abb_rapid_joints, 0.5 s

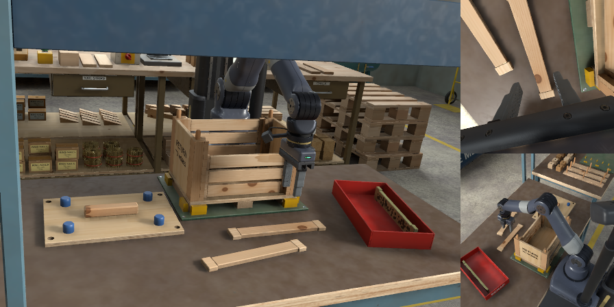R joints 2 48 66 0 66 -93, 605 -22 125, 0 0 -100, -100 -1 0, 52. Torso joints 481. Base. Camera 1649 -642 635, -87 36 -34, 35 93 10
MoveAbsJ [2.4,48.0,66.3,0.3,65.7,-92.8], vmax, fine, tool0;
g_MoveTo 52.2;
Set_torso [481.4];
Set_base [0.0,0.0,0.0];

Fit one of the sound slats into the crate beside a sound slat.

MoveAbsJ [5.2,56.6,68.2,0.3,55.2,-95.6], vmax, fine, tool0;
Set_base [0.0,-0.1,0.0];
